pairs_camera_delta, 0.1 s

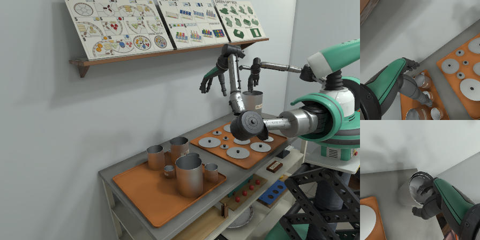R 528 -220 1558, 5 97 25, 17 -25 95, 42, tips 15 18 124, 23 75 126, 6 75 125, -10 40 66, -22 39 60. L 174 -138 1032, 8 92 37, 64 24 -73, 96, tips 15 12 123, 21 -106 124, 4 -106 125, -13 -107 122, -28 -104 102. Base. Camera 664, -7 -93 -37

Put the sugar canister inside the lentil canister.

R: position x=-27 y=+23 z=-42 rotation rx=-0.6 ry=-7.0 rz=-2.8 grip=-1 thumb thumb_x=+0 thumb_y=+0 thumb_z=+0 index index_x=+0 index_y=+1 index_z=+0 middle middle_x=+0 middle_y=+0 middle_z=+0 ring ring_x=+0 ring_y=+1 ring_z=+0 little little_x=+1 little_y=+0 little_z=+0 | L: position x=+0 y=+0 z=+0 | base forward=+0 left=+0 turn_left=+0.0
